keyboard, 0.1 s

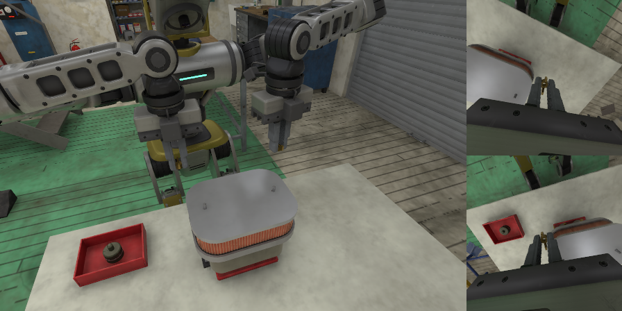R -122 303 399, 0 100 1, 96 0 28, 13. L 87 299 448, 0 100 0, 88 0 47, 13. Base. Camera 521, -2 59 81, 100 3 0

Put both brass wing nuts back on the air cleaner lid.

R> d12 r1 s16 x13 L> a4 s17 q5 x13
